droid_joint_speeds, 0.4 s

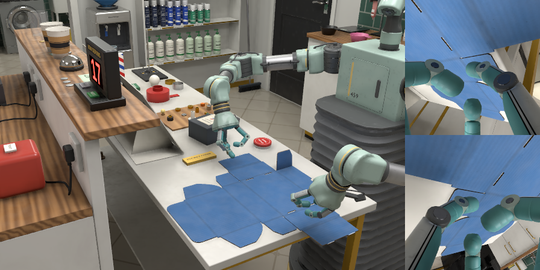R joints 80 43 -84 89 -98 79 107, 545 -149 843, 1 51 -86, -3 86 51, 9, tips 0 0 146, 16 9 108, -16 10 108. L joints 60 48 -51 87 -119 104 90, 538 242 843, 3 -51 -86, 1 86 -51, 10, tips 0 0 147, 17 -9 108, -17 -10 108. Torso joints 282. Base. Camera 1259 970 1531, -43 -80 -42, -88 47 0

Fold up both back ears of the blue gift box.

[-0.04, -0.16, 0.01, -0.45, 0.10, 0.04, -0.36, 0.93, 0.000, 0.000, 0.000, 0.000, 0.000, 0.000, 0.000, 0.000, 0.000, 0.07, -0.16, -0.05, -0.47, 0.04, -0.06, -0.31, 0.93, 0.000, 0.000, 0.000, 0.000, 0.000, 0.000, 0.000, 0.000, 0.000, 0.000, 0.000, 0.000, 0.000]
